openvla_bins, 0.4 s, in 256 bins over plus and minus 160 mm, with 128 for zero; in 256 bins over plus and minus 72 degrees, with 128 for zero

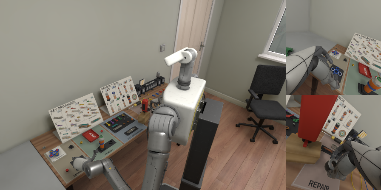R 101 142 1812, -6 85 53, -63 -44 64, 36, tips 14 23 134, 26 74 135, 7 76 135, -11 46 60. L -368 397 1213, -2 14 99, 100 5 1, 24, tips 15 -23 122, 17 -79 124, 7 -47 80, -11 -43 71. Base. Camera 1152, 5 -84 -53

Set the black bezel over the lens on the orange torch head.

109 78 113 120 98 119 52 128 130 127 128 127 128 127 126 127 128 128 128 128 128 128 128 128 128 59 128 128 128 128 128 128 128 128 128 128 128 128 128 128 128
